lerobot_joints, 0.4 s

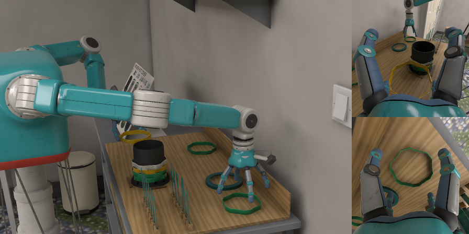R joints 74 53 -83 53 -82 74 24, 583 -413 890, 1 0 -100, -98 19 -1, 126, tips 0 -72 123, 72 0 123, 0 72 124, -72 0 123. L joints 82 56 -116 131 -62 -41 -90, 372 37 1005, 41 -90 -14, -61 -38 69, 126, tips 0 81 117, 78 0 119, 0 -85 116, -85 0 115. Torso joints 474. Base. Camera -1 -1533 1492, 31 91 -29, 94 -34 -4
{"right_j1.pos": 73.7, "right_j2.pos": 52.8, "right_j3.pos": -83.2, "right_j4.pos": 52.9, "right_j5.pos": -82.1, "right_j6.pos": 73.9, "right_j7.pos": 24.4, "right_grip.pos": 100, "right_thumb_x.pos": 0.0, "right_thumb_y.pos": -72.4, "right_thumb_z.pos": 122.8, "right_index_x.pos": 72.4, "right_index_y.pos": 0.0, "right_index_z.pos": 123.2, "right_middle_x.pos": 0.0, "right_middle_y.pos": 71.9, "right_middle_z.pos": 123.5, "right_ring_x.pos": -72.0, "right_ring_y.pos": 0.0, "right_ring_z.pos": 123.1, "left_j1.pos": 82.4, "left_j2.pos": 56.2, "left_j3.pos": -115.6, "left_j4.pos": 131.4, "left_j5.pos": -62.2, "left_j6.pos": -41.3, "left_j7.pos": -89.7, "left_grip.pos": 100, "left_thumb_x.pos": 0.0, "left_thumb_y.pos": 81.4, "left_thumb_z.pos": 117.0, "left_index_x.pos": 78.1, "left_index_y.pos": 0.0, "left_index_z.pos": 119.1, "left_middle_x.pos": 0.0, "left_middle_y.pos": -84.8, "left_middle_z.pos": 115.6, "left_ring_x.pos": -85.1, "left_ring_y.pos": 0.0, "left_ring_z.pos": 115.0, "t1.pos": 473.7, "forward.pos": 0.0, "left.pos": 0.0, "turn_left.pos": 0.0}

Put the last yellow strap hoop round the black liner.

{"right_j1.pos": 73.8, "right_j2.pos": 52.7, "right_j3.pos": -83.9, "right_j4.pos": 52.7, "right_j5.pos": -81.5, "right_j6.pos": 73.5, "right_j7.pos": 24.2, "right_grip.pos": 100, "right_thumb_x.pos": 0.0, "right_thumb_y.pos": -71.8, "right_thumb_z.pos": 122.9, "right_index_x.pos": 73.0, "right_index_y.pos": 0.0, "right_index_z.pos": 122.4, "right_middle_x.pos": 0.0, "right_middle_y.pos": 71.4, "right_middle_z.pos": 123.5, "right_ring_x.pos": -71.8, "right_ring_y.pos": 0.0, "right_ring_z.pos": 123.6, "left_j1.pos": 93.2, "left_j2.pos": 40.9, "left_j3.pos": -110.2, "left_j4.pos": 135.7, "left_j5.pos": -29.0, "left_j6.pos": -60.7, "left_j7.pos": -104.9, "left_grip.pos": 100, "left_thumb_x.pos": 0.0, "left_thumb_y.pos": 81.9, "left_thumb_z.pos": 116.8, "left_index_x.pos": 78.3, "left_index_y.pos": 0.0, "left_index_z.pos": 118.7, "left_middle_x.pos": 0.0, "left_middle_y.pos": -79.6, "left_middle_z.pos": 118.3, "left_ring_x.pos": -80.1, "left_ring_y.pos": 0.0, "left_ring_z.pos": 117.8, "t1.pos": 475.2, "forward.pos": 0.0, "left.pos": 0.0, "turn_left.pos": 0.0}
